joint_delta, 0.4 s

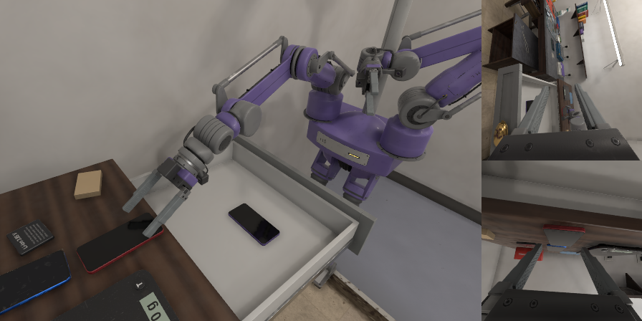R joints -13 64 99 -18 29 20, 877 -2 174, 84 5 -54, -6 100 0, 80. L joints -63 -34 118 -81 95 -5, 260 137 344, 82 53 -23, 27 0 96, 52. Torso joints 317. Camera 990 417 598, -56 -61 -56, -76 65 6

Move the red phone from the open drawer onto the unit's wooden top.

R492353557486503516500 L501500500500499500500
